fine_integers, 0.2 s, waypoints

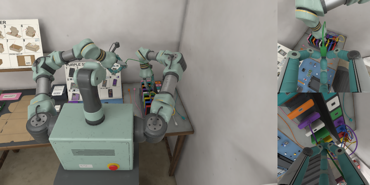R 549 -234 222, -19 -21 -96, -77 -57 28, 0, tips 0 -4 148, 6 5 150, -8 5 149. L 455 -72 444, 37 -65 -66, -58 -72 38, 12, tips 0 16 133, 14 -9 133, -9 -5 130. Base. Camera -402 -147 1002, 75 -1 -66, 0 -100 2
54917,-23355,22151,25606,-12735,-1091,0,0,-375,14845,588,473,14971,-759,539,14893,45458,-7184,44391,23518,-6195,7711,1226,0,1576,13321,1378,-872,13334,-890,-522,12975,0,0,0

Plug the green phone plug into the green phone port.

54686,-23446,21110,25740,-12733,-851,515,0,875,14195,-1141,-708,13865,793,-426,13908,45452,-7231,44395,23520,-6197,7713,0,0,1142,13083,1044,-269,13002,-907,-542,12989,-2,2,2
